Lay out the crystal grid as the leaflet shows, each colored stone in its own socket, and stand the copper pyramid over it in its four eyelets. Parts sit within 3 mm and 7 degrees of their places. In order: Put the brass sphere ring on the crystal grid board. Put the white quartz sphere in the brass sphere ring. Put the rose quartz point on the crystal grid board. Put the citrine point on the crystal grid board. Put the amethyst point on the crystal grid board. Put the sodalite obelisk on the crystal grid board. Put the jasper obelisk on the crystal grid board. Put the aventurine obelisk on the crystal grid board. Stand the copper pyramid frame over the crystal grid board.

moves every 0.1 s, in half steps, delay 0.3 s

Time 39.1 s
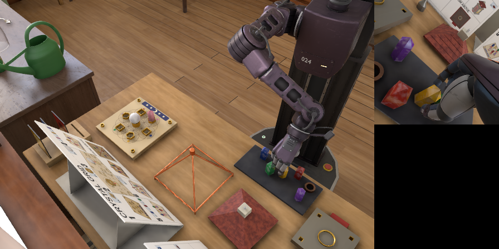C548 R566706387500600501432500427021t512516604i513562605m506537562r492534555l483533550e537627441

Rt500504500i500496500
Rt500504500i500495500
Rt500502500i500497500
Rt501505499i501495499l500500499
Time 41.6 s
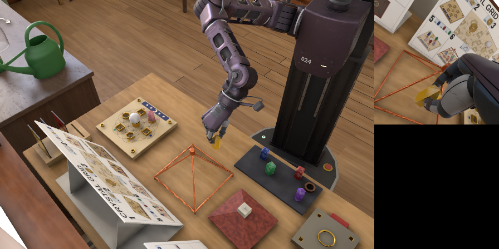C548 R510679398500600500417500444009t513525604i513554605m506538552r492535547l482535543e513614473

R389512551500516502500
R388512553500516500500
R391512551500516500500
R390512553500516502500
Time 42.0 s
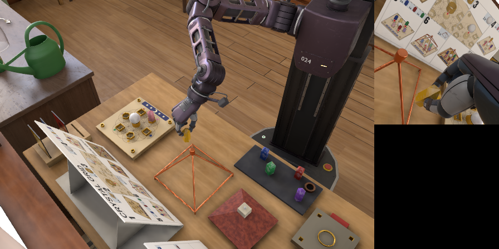C548 R488681408501600500412500452009t513525604i513554605m506538552r492535547l482535543e507618484

R391512551500516502500
R390512553500516502500
R393516552500514502500
R395524552500512502500
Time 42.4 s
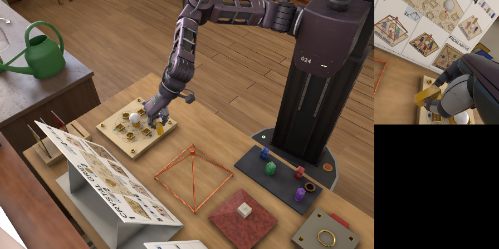C548 R466683418501600500408501462009t513525604i513554605m506538552r492535547l482535543e504625492

R411536540500510502500
R441556529
R472560512
R493548503
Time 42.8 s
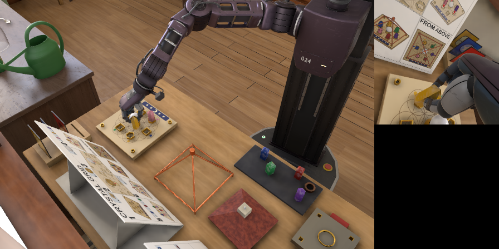C548 R444688428501600500404501471009t513525604i513554605m506538552r492535547l482535543e502631493

R500528498
hold
R504502501
R504498501
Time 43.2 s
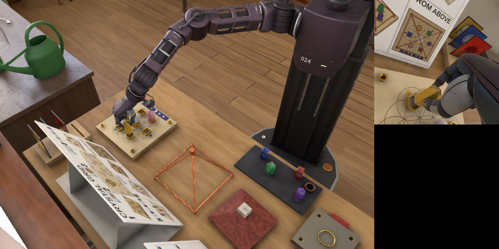C548 R438698431500600500404500472009t513525604i513554605m506538552r492535547l482535543e502638490

hold
hold
R504502501500502502500
R506506501500504502500
R506510501500504502500
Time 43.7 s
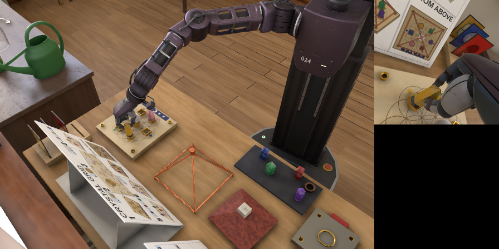C548 R438699431500600500404500472009t513525604i513554605m506538552r492535547l482535543e502639490

R506510501
R504510501t502514496r500501499
R502510500
R502510500
